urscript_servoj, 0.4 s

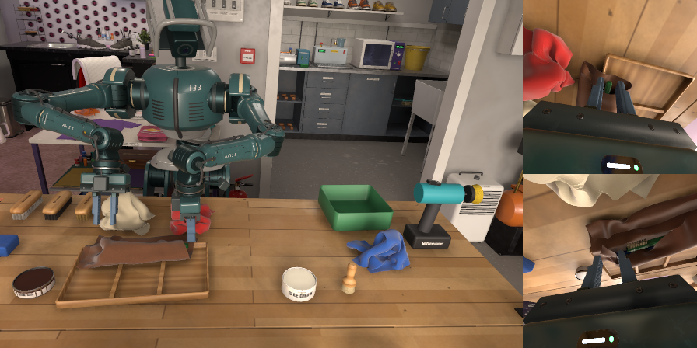R joints 93 33 -98 98 68 -74 68, 553 -119 81, 42 0 -91, -2 100 -1, 29. L joints 80 18 -77 66 77 -95 -36, 572 105 59, 1 0 -100, 99 13 1, 22. Torso joints 396. Base. Camera 1351 229 604, -90 5 -43, 3 100 6
servoj([1.6218, 0.5739, -1.7046, 1.7102, 1.1932, -1.2863, 1.1882]) # right
rq_move(188) # right
servoj([1.3971, 0.3130, -1.3379, 1.1435, 1.3359, -1.6531, -0.6367]) # left
rq_move(204) # left
set_torso([0.396])
set_base([0.000, 0.000, 0.0000])

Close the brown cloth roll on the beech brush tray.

servoj([1.5956, 0.5797, -1.7149, 1.7159, 1.1669, -1.2620, 1.1849]) # right
servoj([1.3827, 0.3613, -1.2987, 1.2193, 1.3457, -1.6439, -0.4965]) # left
rq_move(197) # left
